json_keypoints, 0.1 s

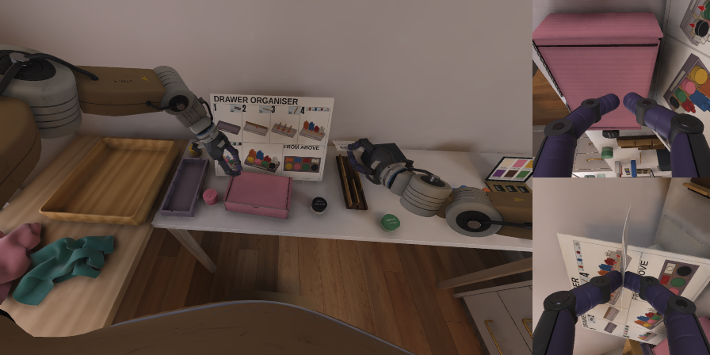R 544 -203 202, 87 36 -33, -34 -5 -94, 0, tips 0 -6 145, 0 6 145. L 496 143 123, -1 -42 -91, 100 -3 0, 3, tips 0 10 146, 0 -9 146. Base. Head 6 52. Camera 94 7 613, 61 6 -79, 10 -99 0
{"right": {"points": [439.2, -246.6, 242.2, 547.2, -203.0, 211.5, 540.4, -204.0, 192.7], "thumb": [0.0, -6.0, 145.2], "index": [0.0, 6.5, 145.2]}, "left": {"points": [497.6, 193.3, 232.2, 507.3, 142.3, 123.4, 484.4, 142.9, 123.5], "thumb": [0.0, 10.2, 145.9], "index": [0.0, -9.3, 146.1]}, "base": [0.0, 0.0, 0.000], "head": [0.104, 0.906]}

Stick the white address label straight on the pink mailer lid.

{"right": {"points": [429.5, -194.3, 241.7, 538.9, -153.3, 212.5, 532.4, -154.4, 193.6], "thumb": [0.0, -0.1, 142.3], "index": [0.0, -2.6, 141.4]}, "left": {"points": [497.6, 193.3, 232.2, 507.5, 142.3, 123.4, 484.1, 142.9, 123.5], "thumb": [0.0, 11.1, 145.9], "index": [0.0, -9.7, 146.3]}, "head": [0.101, 0.906]}
